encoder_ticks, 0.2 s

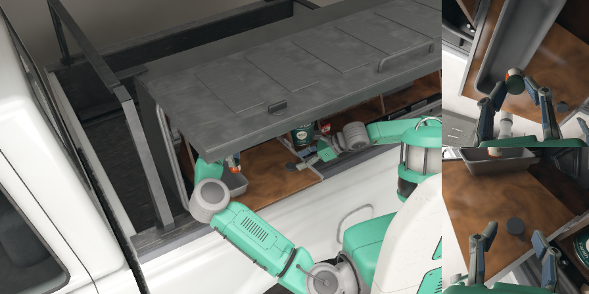R joints 100 16 93 98 75 44 31, 535 127 44, 39 73 -57, 88 -47 0, 59. L joints 125 42 73 75 -67 -103 -95, 562 362 97, 0 -1 -100, 79 -61 0, 31. Torso joints 439. Base. Camera -637 643 1128, 77 -15 -62, -27 -96 -9
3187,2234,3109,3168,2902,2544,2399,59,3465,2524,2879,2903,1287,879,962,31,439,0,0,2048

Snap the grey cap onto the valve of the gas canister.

3190,2235,3108,3166,2914,2543,2390,59,3467,2525,2860,2853,1274,874,1019,0,439,0,0,2048
